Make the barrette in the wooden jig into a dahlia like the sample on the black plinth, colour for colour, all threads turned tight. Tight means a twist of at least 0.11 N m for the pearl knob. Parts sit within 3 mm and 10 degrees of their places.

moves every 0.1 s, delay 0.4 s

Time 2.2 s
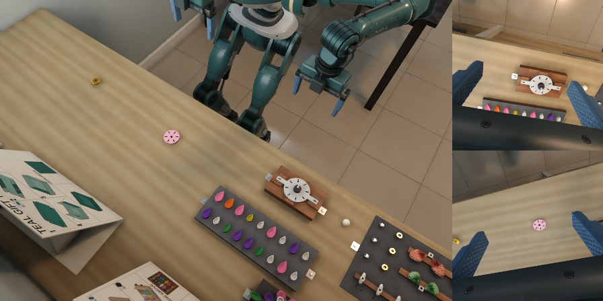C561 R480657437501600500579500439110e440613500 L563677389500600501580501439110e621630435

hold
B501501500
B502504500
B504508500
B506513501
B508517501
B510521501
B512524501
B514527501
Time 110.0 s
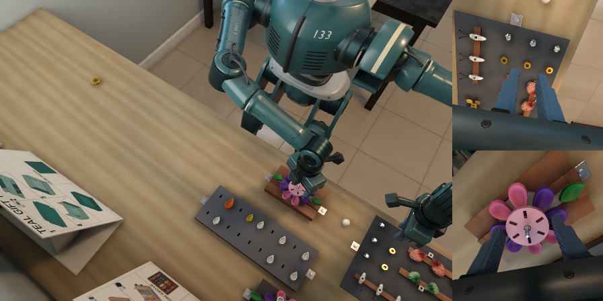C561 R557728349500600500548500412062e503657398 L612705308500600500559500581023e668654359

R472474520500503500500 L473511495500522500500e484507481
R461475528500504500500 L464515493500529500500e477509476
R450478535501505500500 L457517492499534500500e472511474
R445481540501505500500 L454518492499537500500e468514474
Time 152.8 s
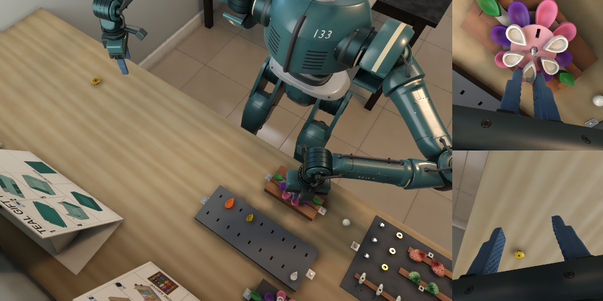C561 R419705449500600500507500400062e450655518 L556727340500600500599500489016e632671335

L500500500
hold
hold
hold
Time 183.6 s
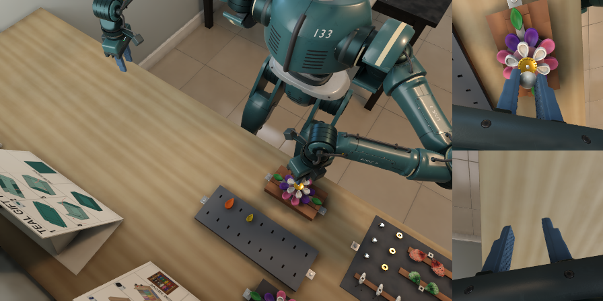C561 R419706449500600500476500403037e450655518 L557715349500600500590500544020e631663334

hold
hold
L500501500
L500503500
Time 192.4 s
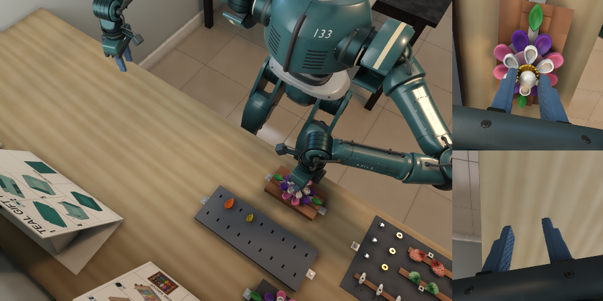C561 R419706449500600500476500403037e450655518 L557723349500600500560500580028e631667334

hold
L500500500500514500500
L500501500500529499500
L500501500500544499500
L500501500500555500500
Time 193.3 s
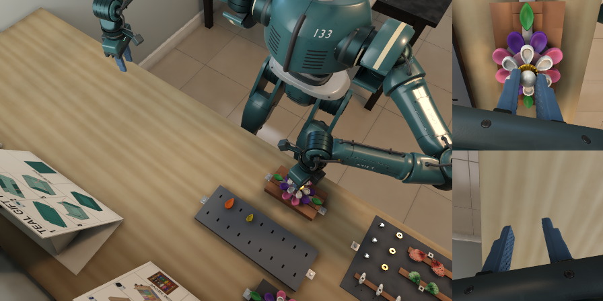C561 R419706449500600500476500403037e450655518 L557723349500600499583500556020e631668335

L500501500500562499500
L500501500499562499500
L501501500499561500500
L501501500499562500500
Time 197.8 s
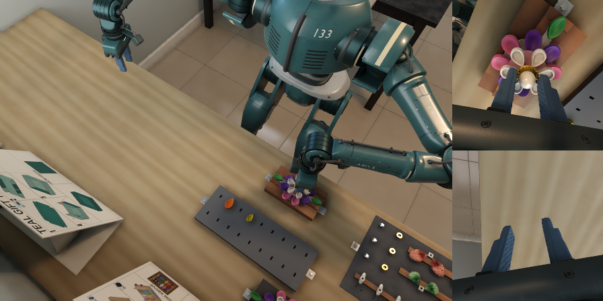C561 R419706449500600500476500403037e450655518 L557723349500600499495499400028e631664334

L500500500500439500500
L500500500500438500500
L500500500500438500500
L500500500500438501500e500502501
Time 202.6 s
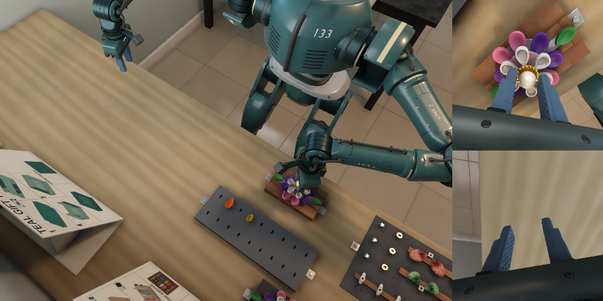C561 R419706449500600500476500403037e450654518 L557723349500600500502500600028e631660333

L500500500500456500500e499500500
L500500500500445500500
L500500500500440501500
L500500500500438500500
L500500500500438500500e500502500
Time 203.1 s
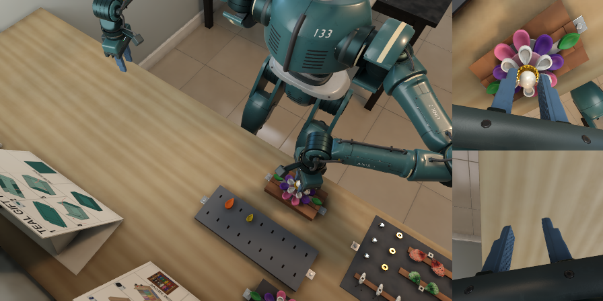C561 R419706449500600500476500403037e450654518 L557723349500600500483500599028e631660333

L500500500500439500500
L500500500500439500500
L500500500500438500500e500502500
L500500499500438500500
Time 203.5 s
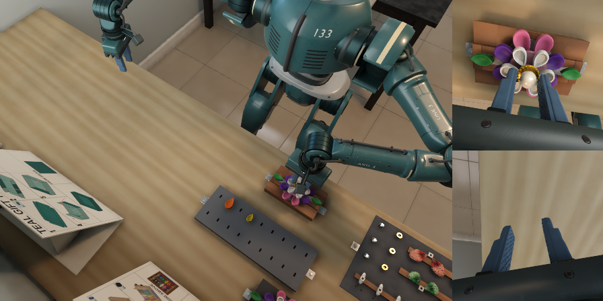C561 R419706449500600500476500403037e450654518 L557723349500600499416500554028e631661334

L500500500500438501500
L500500500500438501500
L500500500501438500500e500501500
L500500500501439500500
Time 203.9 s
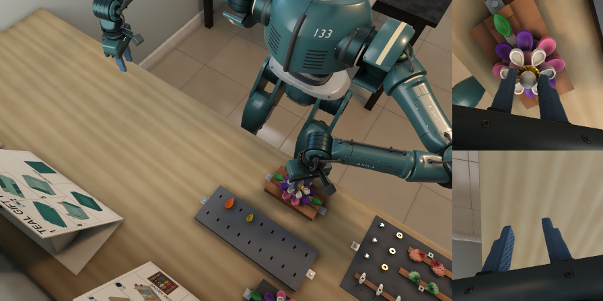C561 R419705449500600500476500403037e450654518 L557723349500600499405500470028e631662334

L500500500500439500500
L500500500500438500500
L500500500501438500500
L500500500500438500500e500501500
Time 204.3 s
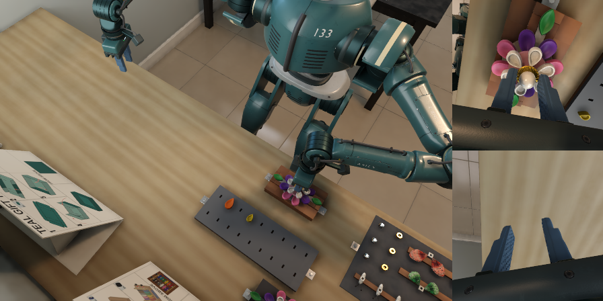C561 R419706449500600500476500403037e450654518 L557723349500600500473500404028e631663334

L500500500500438500500
L500499500500438501500
L500500500500438501500
L500500500500439500500e500502500
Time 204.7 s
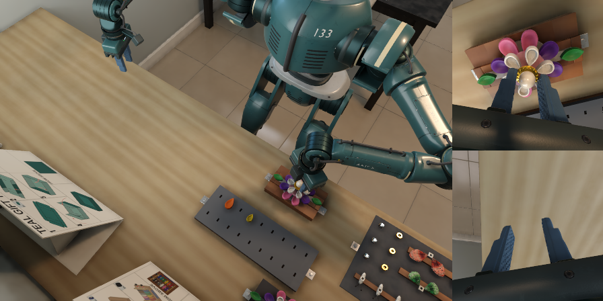C561 R419706449500600500476500403037e450654518 L557723349500600500557500418028e631665334

L500500500501439500500
L500500500500438500500
L500500500500440500500
L499500500500449501500
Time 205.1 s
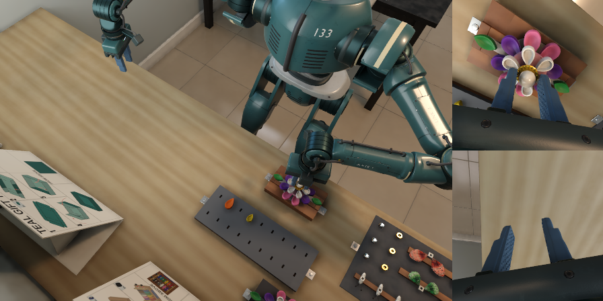C561 R419706449500600500476500403037e450654518 L557723349500600499598500482028e631666335

L500500500500461501482e501501501
L500500500500478500500
hold
L500500500
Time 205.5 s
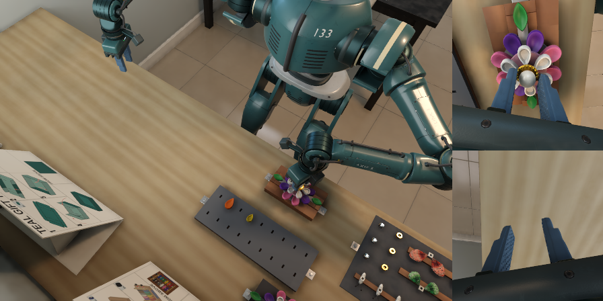C561 R419706449500600500476500403037e450654518 L557723349500600500571500570028e631668335

hold
hold
L500500500500514500500
L500500500500529500500
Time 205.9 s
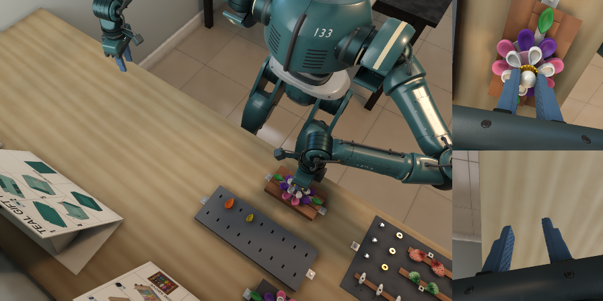C561 R419706449500600500476500403037e450654518 L557723349500600500549500587020e631668335

L500501500500544500500
L500501500500555500500e500495499
L500501500500561500500
L500501500500562499500
L500501500499561499500
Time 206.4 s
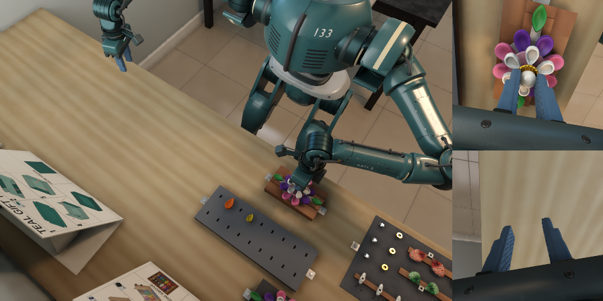C561 R419706449500600500476500403037e450654518 L557723349500600499566500576020e631668335

L500501500499561500500e499495499
L500501500500562500500
L500501500500562499500
L500501500500562499500
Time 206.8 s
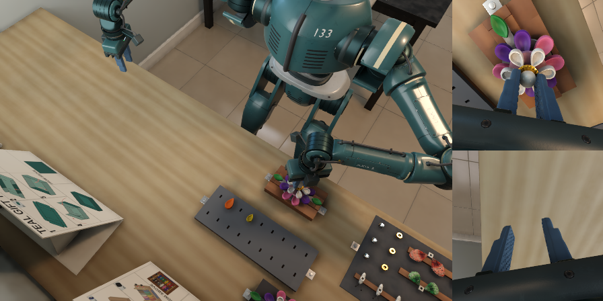C561 R419706449500600500476500403037e450654518 L557723349500600500600500503020e631667335

L501501500499562499500e499495499
L501501500499562500500
L501501500499561500500
L500501500499561499500
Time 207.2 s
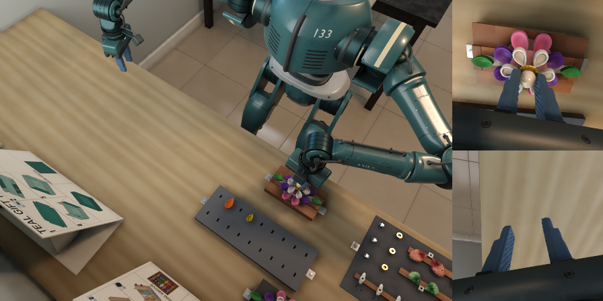C561 R419706449500600500476500403037e450655518 L557723349500600500558500418020e631665334

L500501500499562499500
L500501499499562500500e500494499
L500501499500562500500
L500501499499562500500
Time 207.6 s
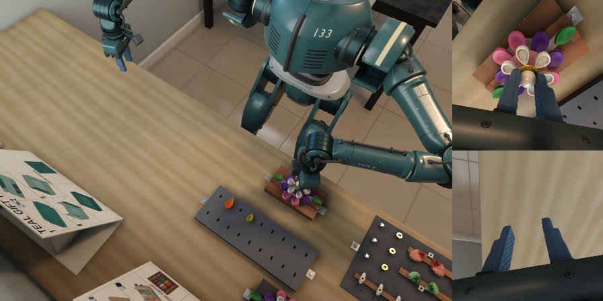C561 R419706449500600500476500403037e450654518 L557723349500600500474500403020e631664334

L500501499499562500500
L500501500499562501500
L500501500500562500500e500497500
L500501500500562500500
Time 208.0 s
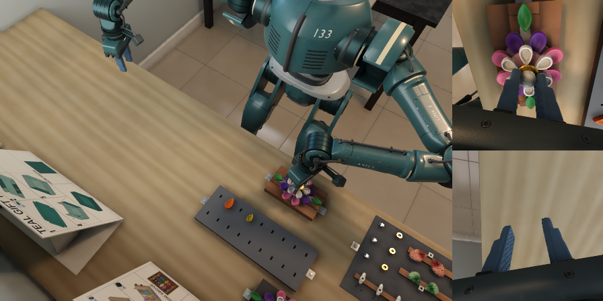C561 R419706449500600500476500403037e450655518 L557723349501600500409501459020e631662334

L500501500500562500500
L500501500500562500500e501495499
L500501500500560500500
L500501500500550500500
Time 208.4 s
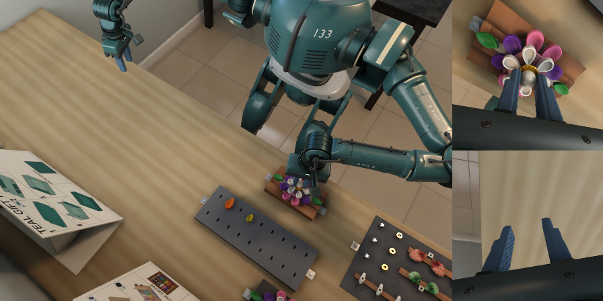C561 R419705449500600500476500403037e450654518 L557723349501600499406501535020e631661334

L500501500500538500510
L500501500500522500508
hold
hold
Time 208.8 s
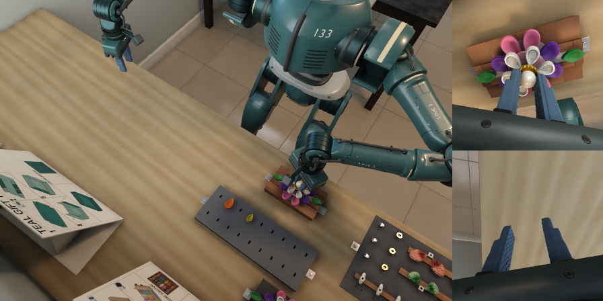C561 R419706449500600500476500403037e450655518 L557723349500600499467501594020e630660333

hold
hold
L500500500500487500500
L500500500500471500500
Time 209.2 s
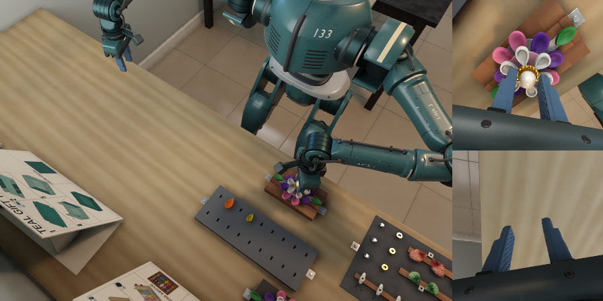C561 R419706449500600500476500403037e450654518 L557723349500600500502500600028e630660333

L500500500500455500500
L500500500500445500500e500500500
L500500500500440500500
L499500500500439501500
L500500500500439500500
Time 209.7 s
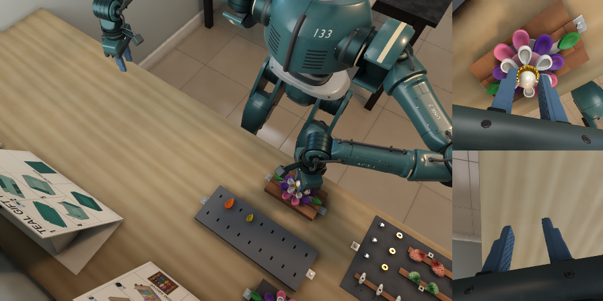C561 R419706449500600500476500403037e450654518 L557723349500600500483500599028e631660333

L500500500500439500500
L500500500500439500500e500502500
L500500500500439500500
L500499500500439500500
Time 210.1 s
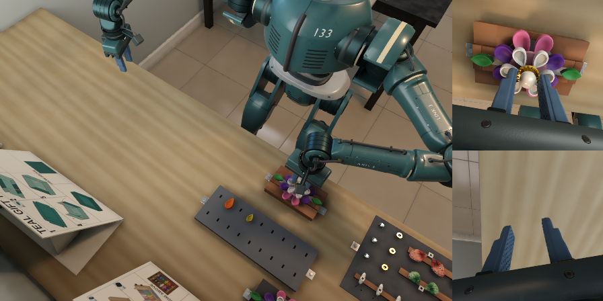C561 R419706449500600500476500403037e450654518 L557723349500600499411500545028e631661334

L500500500500439500500e501502500
L500500500500438501500
L500500500500438501500
L500500500501439500500
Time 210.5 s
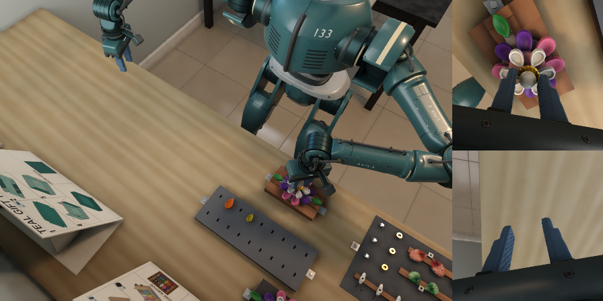C561 R419706449500600500476500403037e450654518 L557723349500600499404500471028e631662334

L500500500501439500500e500501500
L500500500500439500500
L500500500500438500500
L500500500501439500500
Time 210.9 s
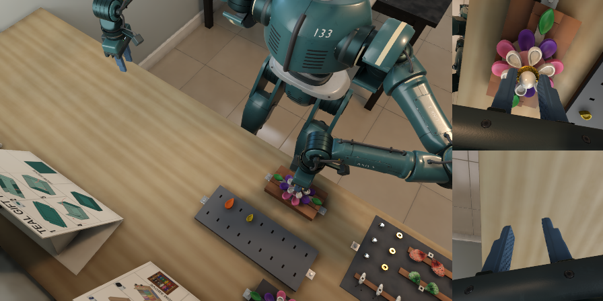C561 R419706449500600500476500403037e450654518 L557723349500600499461499408028e631664334

L500500500500441501500
L500500500500450500500e501501500
L500500500500462500482
L500500500500478500500
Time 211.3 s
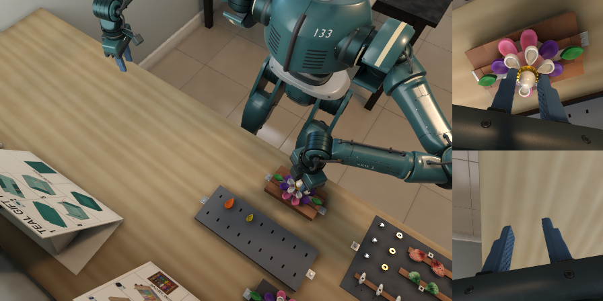C561 R419706449500600500476500403037e450654518 L557723349500600499556499417028e631665334

hold
hold
hold
hold
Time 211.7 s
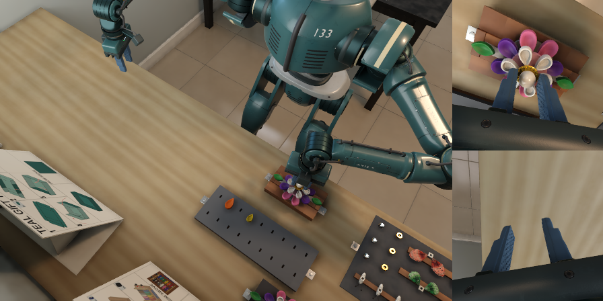C561 R419706449500600500476500403037e450654518 L557723349500600499593500463022e631666334

L500501500500513500500
L500501500500527500500
L500501500500542500500
L500501500500552500500e501494499
L500501500500558500500
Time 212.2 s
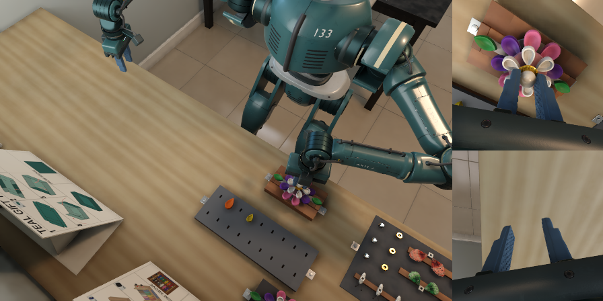C561 R419706449500600500476500403037e450654518 L557723349500600499595500469020e631666334

L500501500500559500500
L500501500500558500500
L500501499500558500500
L500501499499558500500
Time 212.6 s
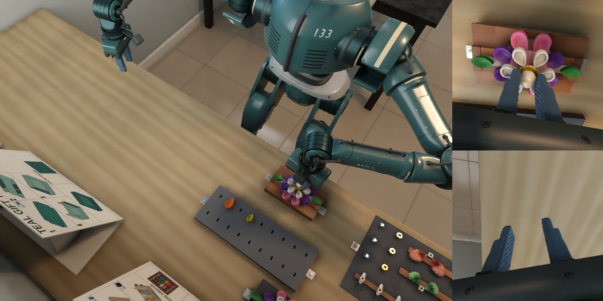C561 R419706449500600500476500403037e450654518 L557723349500600499567500425020e631665334

L500501499499558500500e500494499
L500501499499558500500
L500501499499557500500
L500501499499548500500
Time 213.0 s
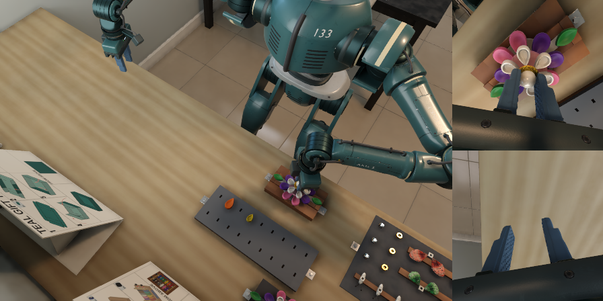C561 R419706449500600500476500403037e450654518 L557723349500600500479500402020e631664334

L500501499499538500500
L500501499499530500500
L500501499499526500500
L500501499499524500500
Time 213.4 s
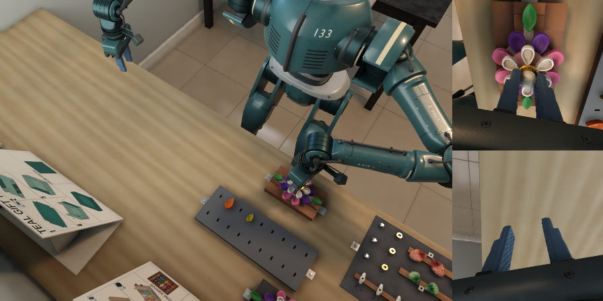C561 R419706449500600500476500403037e450654518 L557723349500600500420500441020e631662334

L500501499500523500500
L500501499500523500500
L500501499500524500500e499497500
L500501499500524500500
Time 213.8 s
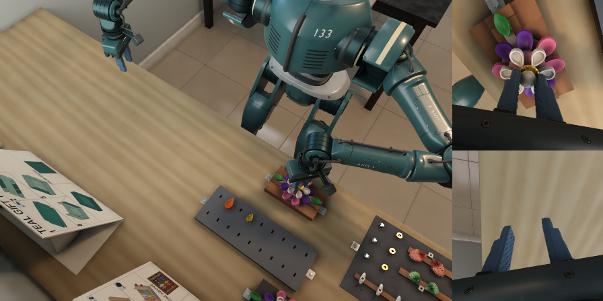C561 R419706449500600500476500403037e450654518 L557723349500600500401500488020e631662334

L500501499500523500500
L500501500499517500500
L500501500499511500500
L500501500500509500500
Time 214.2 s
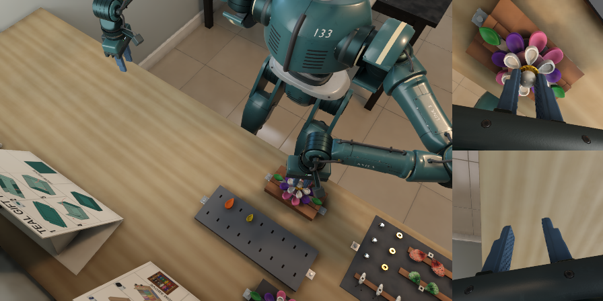C561 R419705449500600500476500403037e450654518 L557723349500600500402500518020e631662334

L500501500500508500500
L500501500500508500500
L500501500500508500500
L500501500500508500500
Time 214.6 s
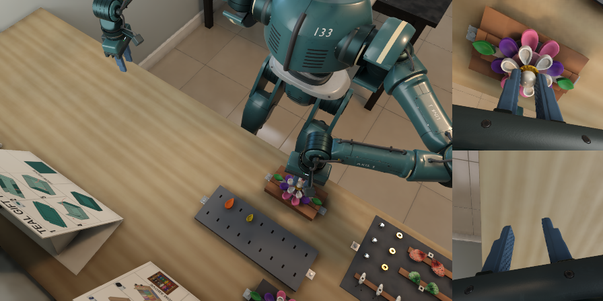C561 R419706449500600500476500403037e450654518 L557723349500600499409500541020e631661334

L500501500500508500500
L500501500500508500500
L500501500500508500500
L500501500500508500500
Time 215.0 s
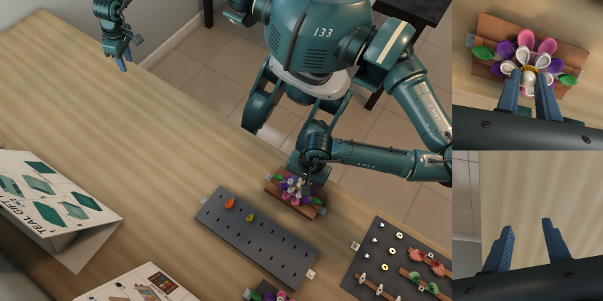C561 R419706449500600500476500403037e450654518 L557723349500600499415500553020e631661334

L500500500500499500500
hold
hold
hold
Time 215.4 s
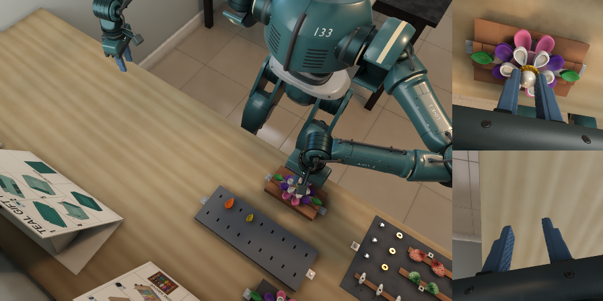C561 R419706449500600500476500403037e450654518 L557723349500600500422500562020e631661334

hold
L500500500500502500500
L500500500500505500500
L500500500500510500500
L500500500500513500500
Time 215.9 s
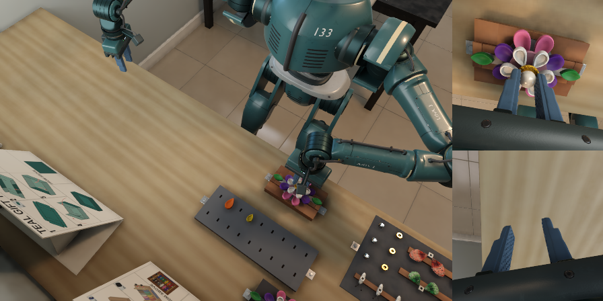C561 R419706449500600500476500403037e450654518 L557723349500600500421500561020e631661334

L500500500500512500500
L500500500500508500500
L500500500500505500500
hold
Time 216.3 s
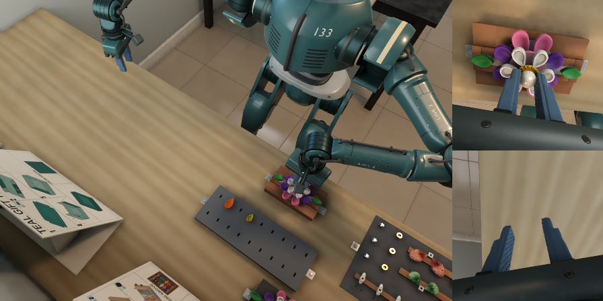C561 R419706449500600500476500403037e450654518 L557723349500600500428500570020e631661334

hold
L500500500500501500513
hold
L500500500500500500500
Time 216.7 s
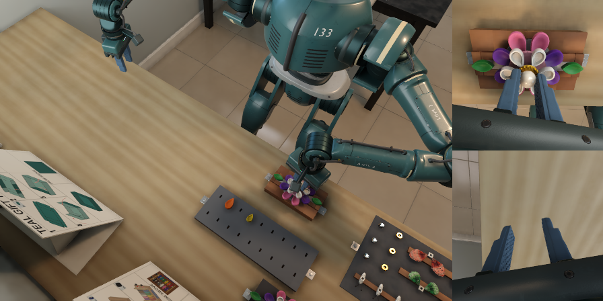C561 R419706449500600500476500403037e450654518 L557723349500600500434500575020e631661334

hold
hold
L500499500
L500497500
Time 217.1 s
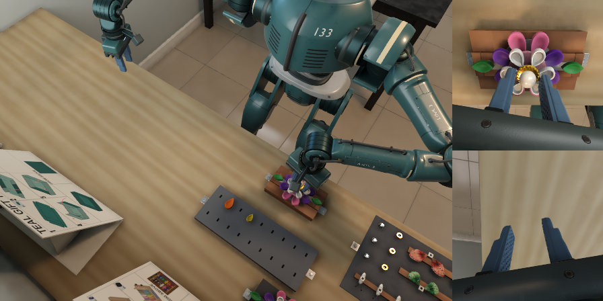C561 R419706449500600500476500403037e450654518 L557723349500600500434500575033e631661334

L500493500
L500488500
L501483500
L502479498500499500527
L506478495500496500500
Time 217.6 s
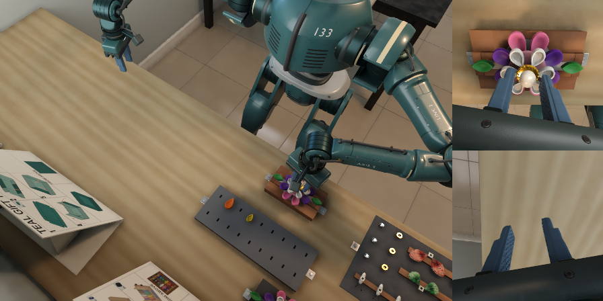C561 R419706449500600500476500403037e450654518 L557722349500600500434500575033e631661334

L512478491500492500500
L520478485500487500500
L526478480500483500500
L530479478500481500500
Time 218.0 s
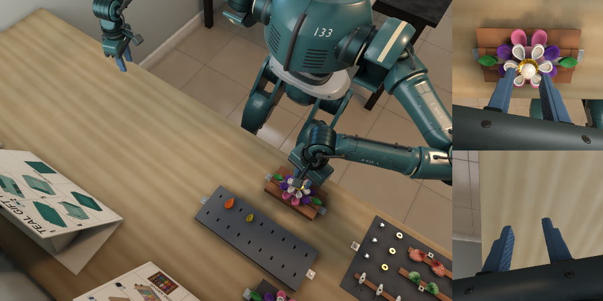C561 R419706449500600500476500403037e450654518 L558716349500600500434500575035e632658334

L530482478500481500500
L530487477500481500500
L529492478501481500500
L527496480501482499500
